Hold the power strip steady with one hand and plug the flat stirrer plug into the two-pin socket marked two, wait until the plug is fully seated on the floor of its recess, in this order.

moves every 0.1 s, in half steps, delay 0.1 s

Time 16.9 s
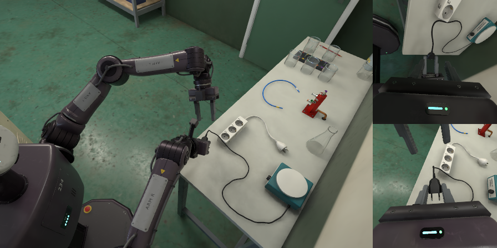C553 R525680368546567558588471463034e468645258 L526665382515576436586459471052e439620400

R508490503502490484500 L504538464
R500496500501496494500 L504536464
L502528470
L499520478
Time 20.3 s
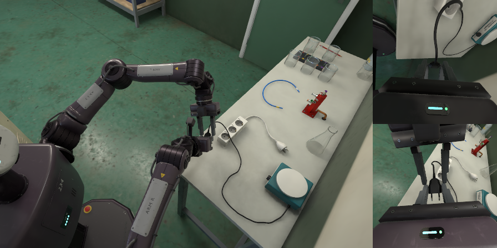C553 R528677369549560563587459471033e469645255 L529676372515576436586458471041e439629407

hold
hold
hold
hold
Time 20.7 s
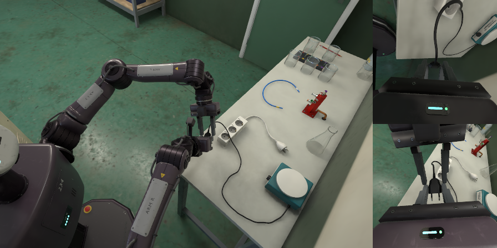C553 R528677369549560563587459471033e469645255 L529676372515576436586458471041e439629407

hold
hold
hold
hold
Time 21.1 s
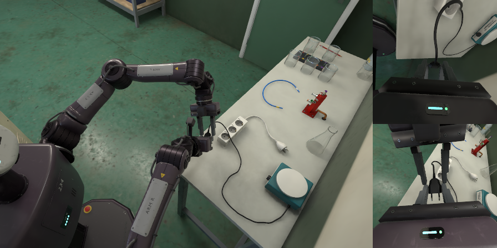C553 R528677369549560563587459471033e469645255 L529676372515576436586458471041e439629407

hold
hold
hold
hold
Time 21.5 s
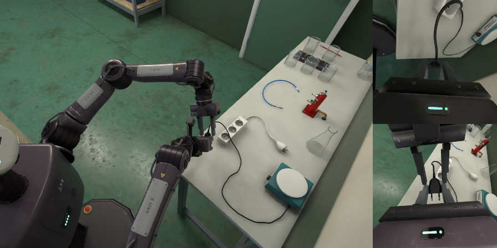C553 R528677369549560563587459471033e469645255 L529676372515576436586458471041e439629407

hold
hold
hold
hold
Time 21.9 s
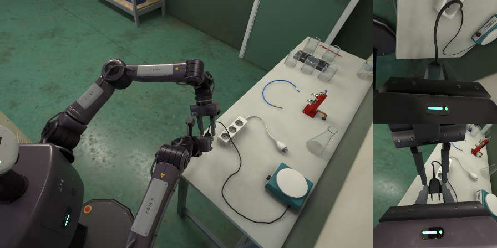C553 R528677369549560563587459471033e469645255 L529676372515576436586458471041e439629407

hold
hold
hold
hold
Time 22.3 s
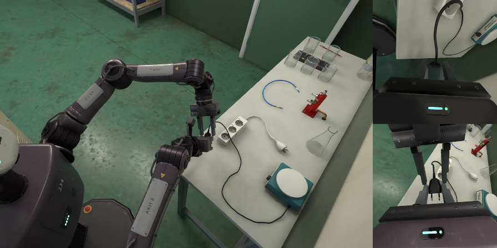C553 R528677369549560563587459471033e469645255 L529676372515576436586458471041e439629407

hold
hold
hold
hold
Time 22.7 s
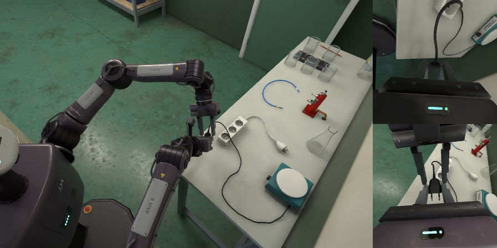C553 R528677369549560563587459471033e469645255 L529676372515576436586458471041e439629407

hold
hold
hold
hold
